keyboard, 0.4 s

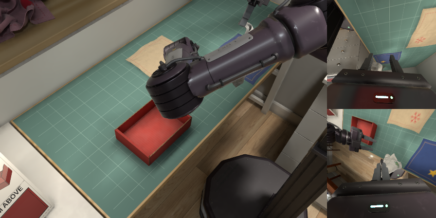R 289 654 884, -30 89 -33, 23 41 88, 3. L 175 822 775, 39 82 43, -58 -14 80, 48. Base. Camera 979, 2 79 61, 100 -3 0

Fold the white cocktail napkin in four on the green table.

R> a3 s3 i4 q14 j6 x3 L> d8 r4 w3 i1 q4 l4
